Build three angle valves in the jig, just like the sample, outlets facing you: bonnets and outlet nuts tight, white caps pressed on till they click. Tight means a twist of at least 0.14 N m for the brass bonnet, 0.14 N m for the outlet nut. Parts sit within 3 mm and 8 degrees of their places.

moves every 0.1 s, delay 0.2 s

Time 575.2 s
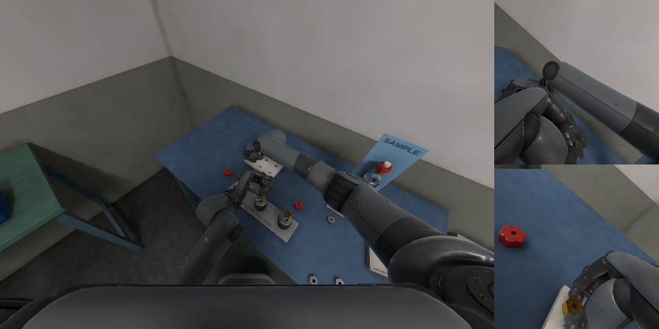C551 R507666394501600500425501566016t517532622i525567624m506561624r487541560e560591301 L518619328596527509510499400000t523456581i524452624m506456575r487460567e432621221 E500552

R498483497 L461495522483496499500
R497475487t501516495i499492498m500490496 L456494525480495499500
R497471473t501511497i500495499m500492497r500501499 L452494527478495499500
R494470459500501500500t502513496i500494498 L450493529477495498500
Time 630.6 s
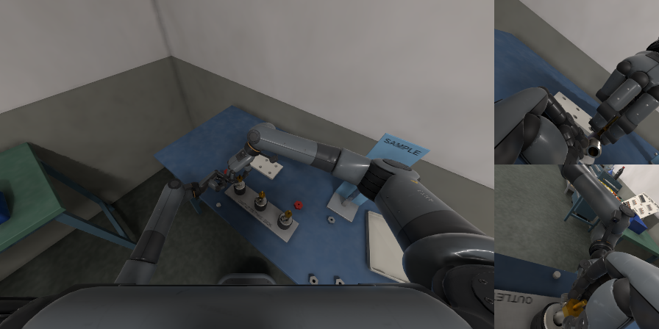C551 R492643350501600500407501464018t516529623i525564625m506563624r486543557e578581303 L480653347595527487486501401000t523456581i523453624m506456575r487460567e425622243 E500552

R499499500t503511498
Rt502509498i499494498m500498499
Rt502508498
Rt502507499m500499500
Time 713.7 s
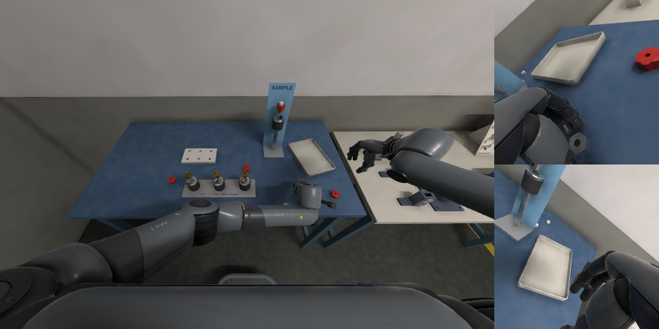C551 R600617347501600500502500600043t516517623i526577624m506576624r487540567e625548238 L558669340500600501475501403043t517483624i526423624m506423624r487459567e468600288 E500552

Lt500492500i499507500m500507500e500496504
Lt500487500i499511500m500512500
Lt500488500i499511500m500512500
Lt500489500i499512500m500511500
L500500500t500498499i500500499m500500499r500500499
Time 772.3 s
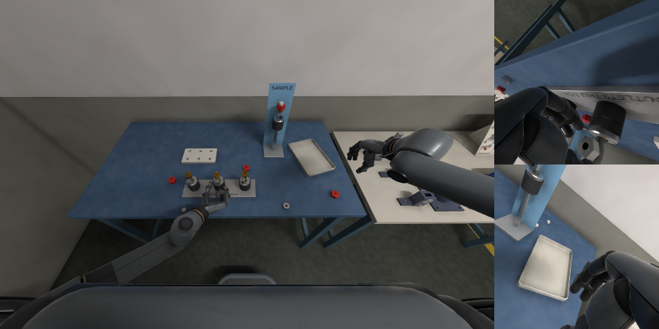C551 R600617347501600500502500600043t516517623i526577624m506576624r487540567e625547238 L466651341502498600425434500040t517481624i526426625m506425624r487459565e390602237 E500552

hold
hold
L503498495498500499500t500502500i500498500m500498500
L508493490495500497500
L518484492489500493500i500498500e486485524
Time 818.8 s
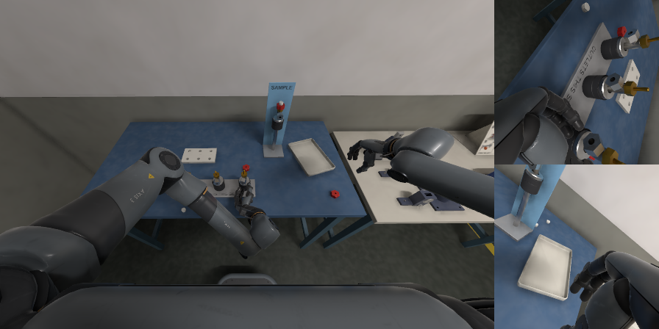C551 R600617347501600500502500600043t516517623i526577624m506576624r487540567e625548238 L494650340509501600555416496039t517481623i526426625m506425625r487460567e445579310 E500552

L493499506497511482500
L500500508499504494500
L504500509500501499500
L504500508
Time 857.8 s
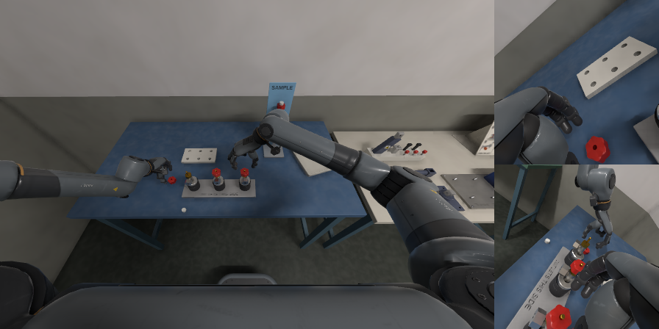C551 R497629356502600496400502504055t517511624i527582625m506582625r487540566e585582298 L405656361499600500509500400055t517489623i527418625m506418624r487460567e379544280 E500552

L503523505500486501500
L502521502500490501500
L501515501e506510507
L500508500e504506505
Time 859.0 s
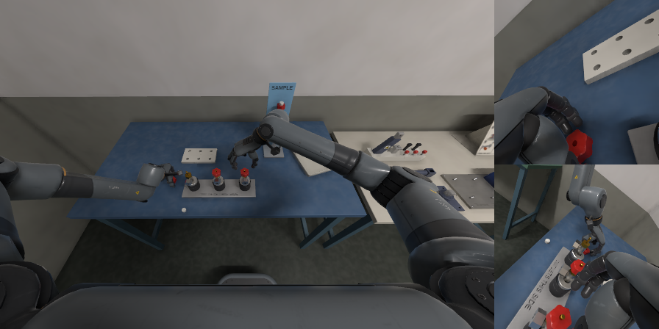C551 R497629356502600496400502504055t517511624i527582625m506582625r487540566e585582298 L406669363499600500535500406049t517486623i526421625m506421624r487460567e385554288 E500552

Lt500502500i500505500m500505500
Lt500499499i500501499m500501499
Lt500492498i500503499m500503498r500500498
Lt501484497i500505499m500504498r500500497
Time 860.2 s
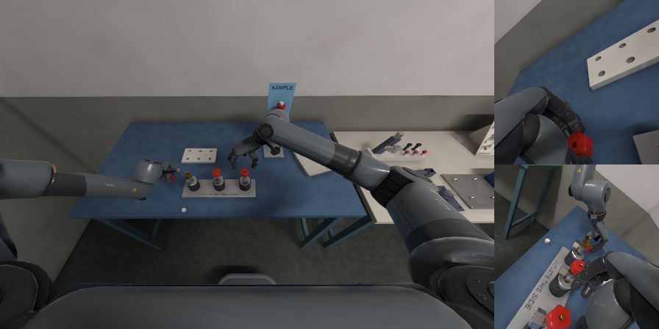C551 R497630356502600496400502504055t517511624i527582625m506582625r487540566e585582298 L406662363499600500535500406028t517476623i525432625m506431625r487460561e383549286 E500552

L503443498e491473477
L508443497500499500500
L522451494500497500500r500499498
L536462490499495499500
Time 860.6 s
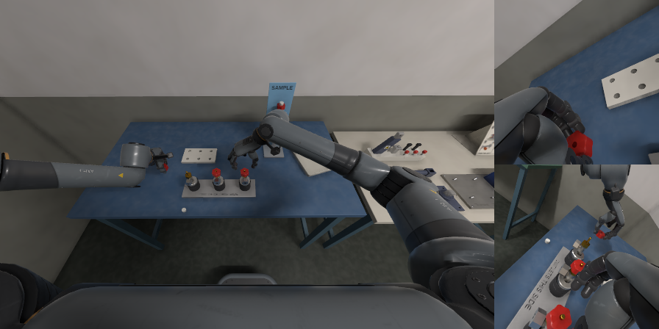C551 R497630356502600496400502504055t517511624i527582625m506582625r487540566e585582298 L407639363499600500535501406028t517476623i525432625m506431625r487459558e379536278 E500552

L547478488499494499500
L552494486499493499500e512497523
L545506488499493499500
L533512491499495500500
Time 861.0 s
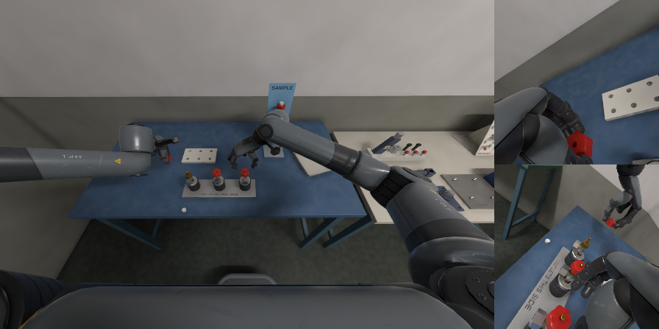C551 R497630356502600497400502504055t517511624i527582625m506582625r487540566e585582299 L421623359500600501541501409028t517476623i525432625m506431625r487458556e379531275 E500552

L518517494
L506517498
L500512500
L499504500500500499500
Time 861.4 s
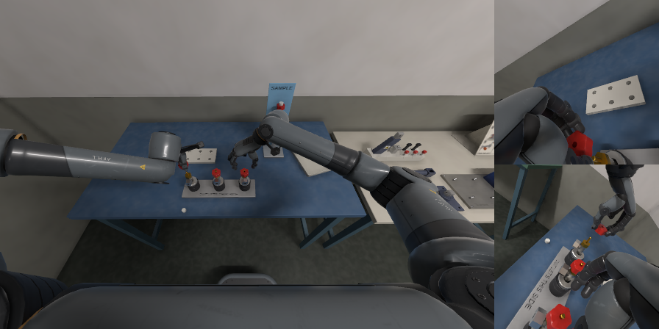C551 R497630356502600496400502504055t517511624i527582625m506582625r487540566e585582298 L435627354500600500548499412028t517476623i525432625m506431625r487458556e384533285 E500552

hold
hold
L500503498500499500500
L500507496501498500500
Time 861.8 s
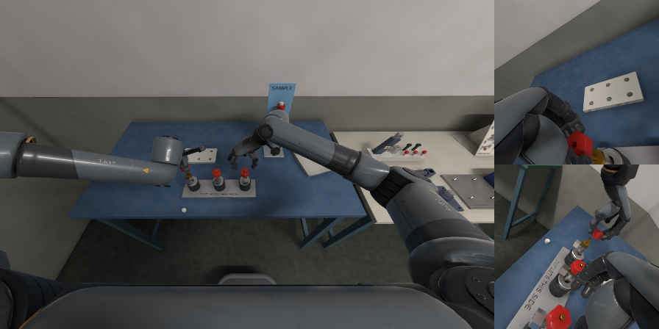C551 R497630356502600496400502504055t517511624i527582625m506582625r487540566e585582298 L436631354501600499548499412028t517476623i525432625m506431625r487458556e385535286 E500552

L499508497
L499506499
L500506500
L501507500
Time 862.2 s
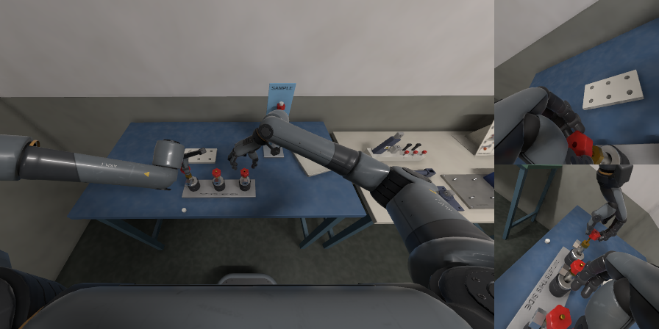C551 R497630356502600496400502504055t517511624i527582625m506582625r487540566e585582298 L435633353501600500550499413028t517476623i525432625m506431625r487458556e385536287 E500552

hold
L500501500
hold
hold
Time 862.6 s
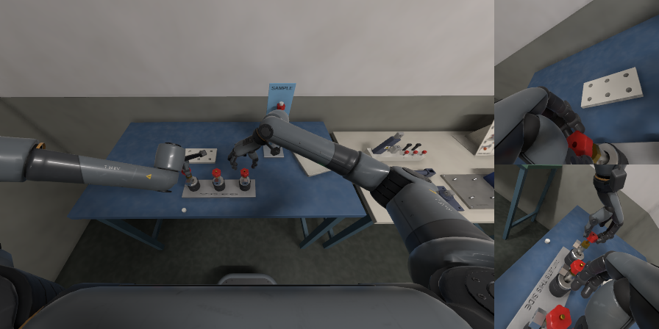C551 R497630356502600496400502504055t517511624i527582625m506582625r487540566e585582298 L435635354501600500550499413028t517476623i525432625m506431625r487458556e385537288 E500552

L500503500
L501507501e504501505
L501509502
L501509502
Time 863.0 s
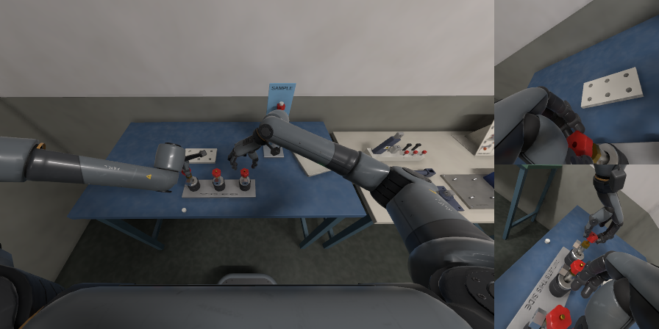C551 R497630356502600497400502504055t517511624i527582625m506582625r487540566e585582298 L435636354501600500550499413028t517476623i525432625m506431625r487458556e385538288 E500552

L501507501501500500500
L500505501
hold
L500501500
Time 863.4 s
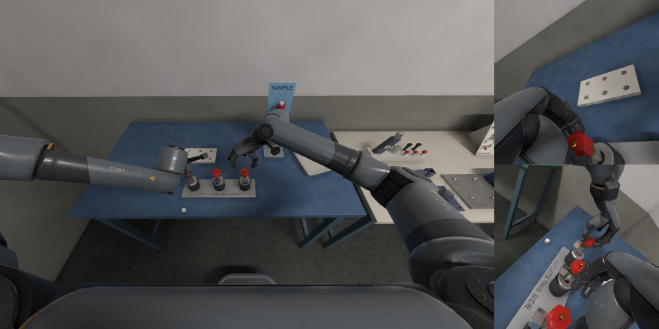C551 R497629356502600496400502504055t517511624i527582625m506582625r487540566e585582298 L436639354501600501550500413028t517476623i525432625m506431625r487458556e387539290 E500552

hold
hold
L500500500t502488498i500505499m500506498r500499500
Lt501496500i500502500m500502500r500499500
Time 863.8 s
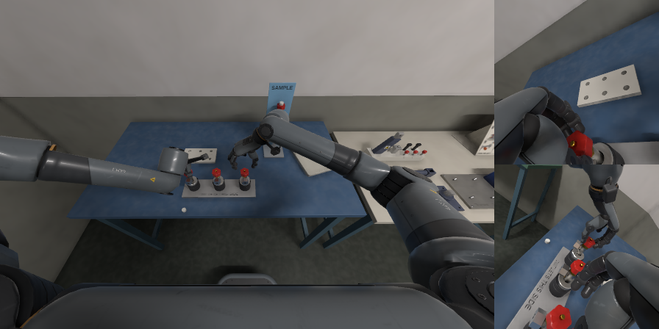C551 R497629356502600497400502504055t517511624i527582625m506582625r487540566e585582298 L436640355501600501550500413028t517477623i525432624m506432624r487458556e387539290 E500552

Lt500501500i500499500m500499500r500501500
L500498500t500501500i500499500r500501500
L500492500t500501500i500498500m500498500
L499484500t500502500i500497500m500498500
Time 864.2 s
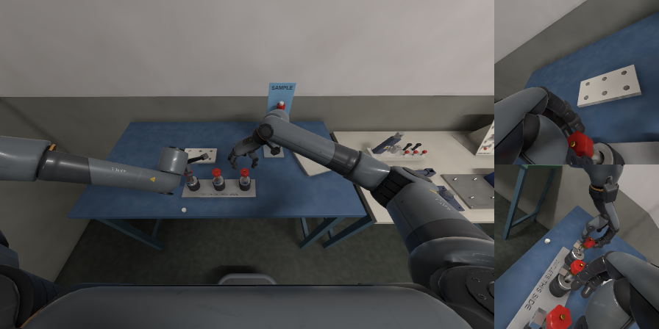C551 R497629356502600496400502504055t517511624i527582625m506582625r487540566e585582298 L436640355501600501550500413031t517478624i525431625m506431625r487458556e387539290 E500552

L494476502500502501500t500505500i501493500m500493500r500500502
L486472504500505501500t500511500i501488500m500489500r500501505
L468481505500506501500t500508500m500490500r500502506e486485474
L451495504499507501500r500502506e484491469
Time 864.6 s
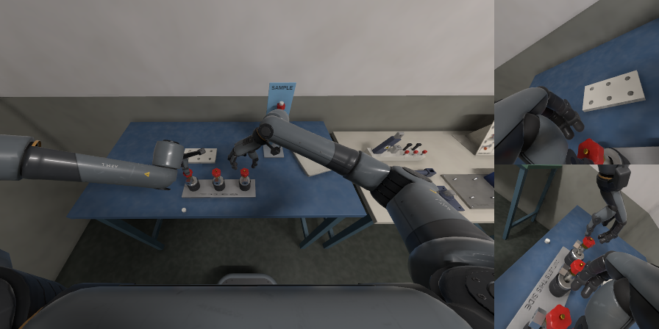C551 R497630356502600496400502504055t517511624i527582625m506582625r487540566e585582298 L434632355501600501548501412039t517482624i526426625m506426625r487458557e385536287 E500552

L449509495499513501500r500500505e482498464
L459520483500519500500r500500504
L485527468500522500500
L509531459500525500500
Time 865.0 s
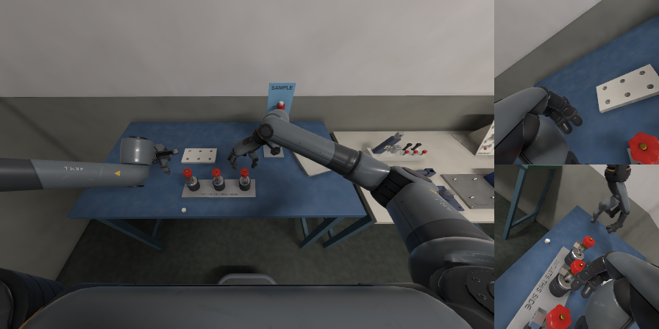C551 R497630356502600496400502504055t517511624i527582625m506582625r487540566e585582298 L415631355499600500532500405054t517488624i527418625m506418625r487460565e378532274 E500552

L524532457500525500500
L528531458500523500500
L526528463500520500500
L522525470500517499500
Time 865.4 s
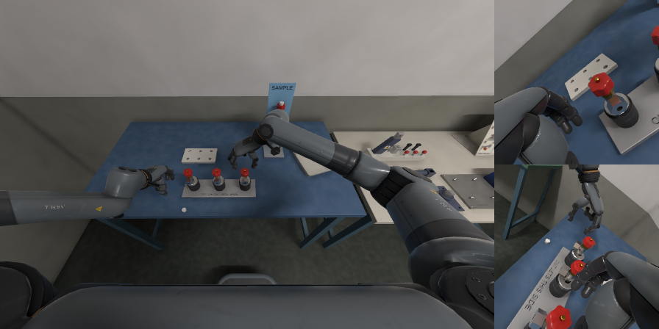C551 R497630356502600497400502504055t517511624i527582625m506582625r487540566e585582299 L419645338498600501496501400054t517489624i527418625m506418625r487460566e373536264 E500552

L514521481500511499500
L507518490500505499500
L503510497
L501504499
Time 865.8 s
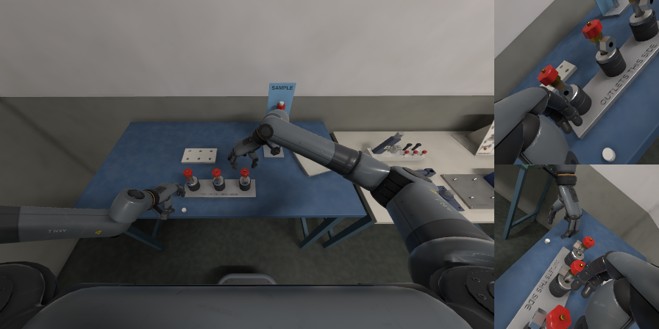C551 R497630356502600497400502504055t517511624i527582625m506582625r487540566e585582298 L426655327498600501475501403054t517489624i527418625m506418625r487460566e373542264 E500552

hold
hold
L503507499t500497500i500503500m500503500
L505515498499500500500t500495500i500505500m500505500
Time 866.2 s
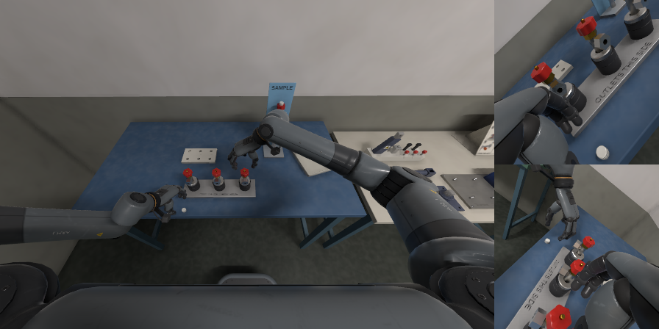C551 R497630356502600496400502504055t517511624i527582625m506582625r487540566e585582298 L427657326499600501475501403054t517489624i527418625m506418625r487460566e373544265 E500552

L505522497t500495500m500505500
L504524498t500496500i500505500m500505500
L503521499t500496500i500505500m500505500
L501515499t500496500i500505500m500505500
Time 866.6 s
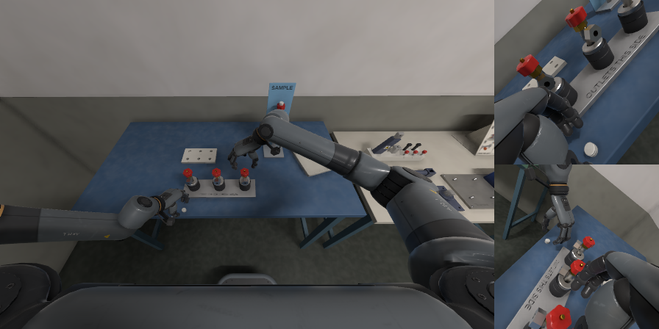C551 R497630356502600497400502504055t517511624i527582625m506582625r487540566e585582298 L428664325499600500475500403045t517484624i526422625m506422625r487460566e374548268 E500552

L500508499t500496500m500503500
L500503499
Lt500493499i500504499m500504499r500499498
Lt500499500i500501500m500500499r500500501
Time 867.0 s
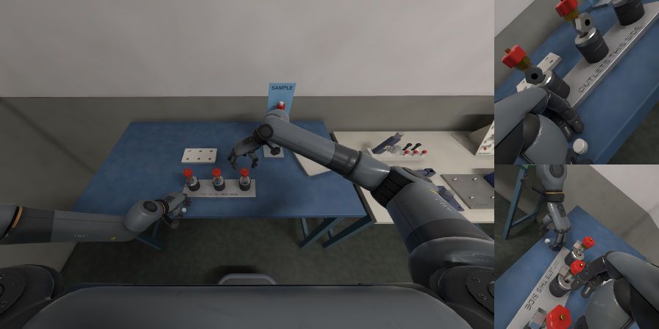C551 R497630356502600497400502504055t517511624i527582625m506582625r487540566e585582299 L429669325499600501475501403036t517480624i526427625m506427625r487460566e375554270 E500552

Lt500499500i500503500m500503500r500500501
L500501498t500497500i500504500m500504500
L500500498
Lt500496500i500505500m500505500
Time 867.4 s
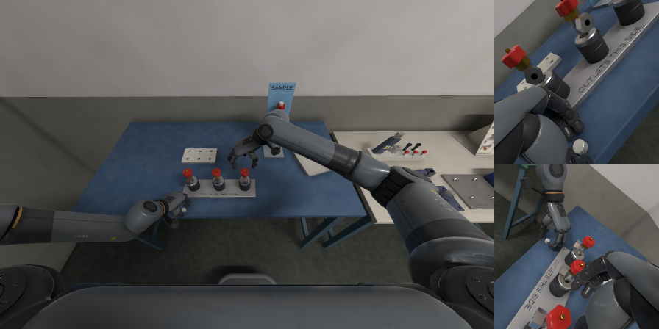C551 R497630356502600496400502504055t517511624i527582625m506582625r487540566e585582298 L429669325499600501475501403032t517477623i526428625m506430624r487460567e375554270 E500552

Lt500496500i500504500m500504500
Li500504500m500504500
Lt500497500i500505500m500504500
Lt500496500i500504500m500504500
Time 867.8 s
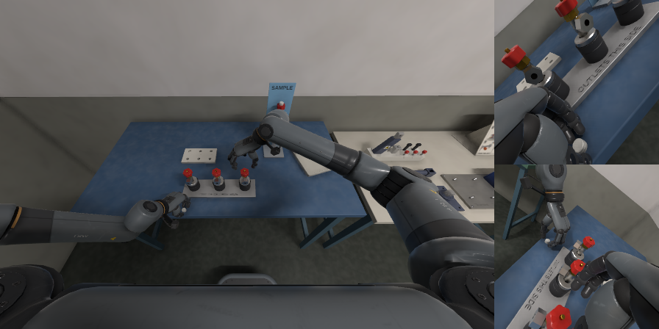C551 R497630356502600496400502504055t517511624i527582625m506582625r487540566e585582298 L429669325499600501475500403022t517473623i525433625m506436624r487460567e375554270 E500552

Lt500496500i500504500m500504500
Lt500495500i500505500m500504500
Lt500494500i500505500m500504500
R502499500500501500500 L499499501t500494500i500505500
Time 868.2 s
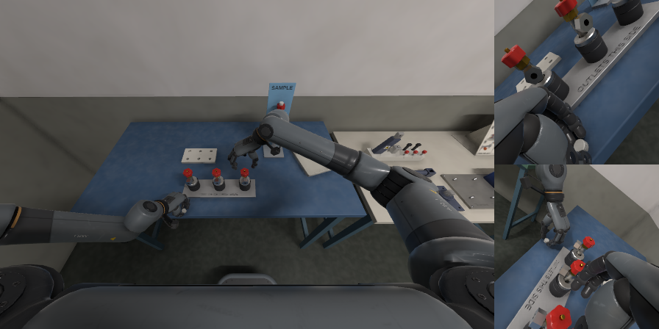C551 R497630356502600497400502504055t517511624i527582625m506582625r487540566e585582299 L429669325499600500475500403015t517471624i525438625m506440624r487460567e375554270 E500552

R512496500500505500500 L499492501t500496499i500501500m500501500
R524492499500510500500 L503484501t500493498i500502499m500502499r500500498
R538488497501516500500 L515480500500498500500t501490497i500504498m500504498r500500497e501489504
R550487495501521500500 L529479498500495500500t501490497e504494512
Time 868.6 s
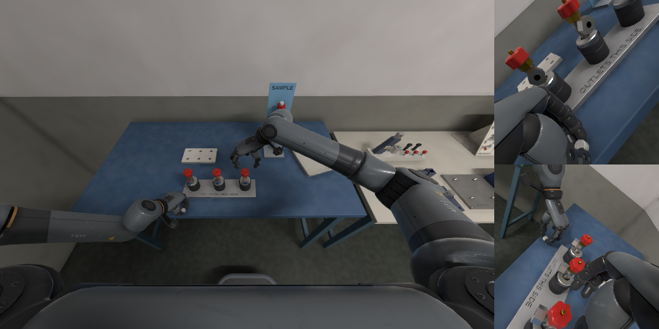C551 R501628355502600497401502510055t517511624i527582625m506582625r487540566e588582297 L429667324499600500475500403012t517469624i525440625m506442625r487460567e375552269 E500552

R558489495500524500500 L543480498501493500500t501489497i499506498m500506497r500500497e509502521
R562492495500526500500 L554483498500491501500t501490497r500500497
R563494496500527499500 L558484499499491501500r500500497
R563496496500528499500 L559483499500493500500e526518539
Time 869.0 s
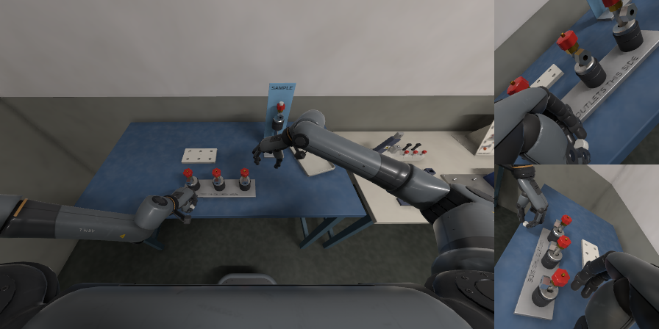C551 R523623354501600498409502542055t517511624i527582625m506582625r487540566e604579284 L443658325499600501483501401010t517468624i525441625m506442624r487460563e376550274 E500552

R563497496500528499500 L558479503500497500500m500505498r500500497e530513539
R563498495500527500500 L555475508500503500500e532505536
R563497495501527500500 L550471515500512500500e526491529
R563497495500527499500 L544467522500520500500r500499498e520478522
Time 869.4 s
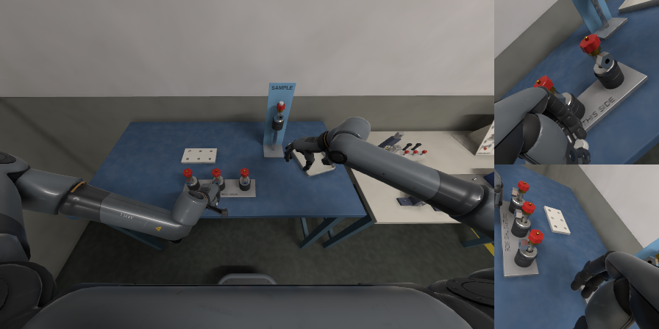C551 R551621351501600499435501576055t517511624i527582625m506582625r487540566e619570264 L469650325499600500490500400010t517468624i525441625m506442624r487460560e387557290 E500552

R563497496500527499500 L536464528500527500500
R561497496500527500500e504458475 L529463532499530500500e504481505
R555496496500524500500 L525463537499528499500r500499499e512461508
R548496497500521499500 L520467539500521498500e521454512
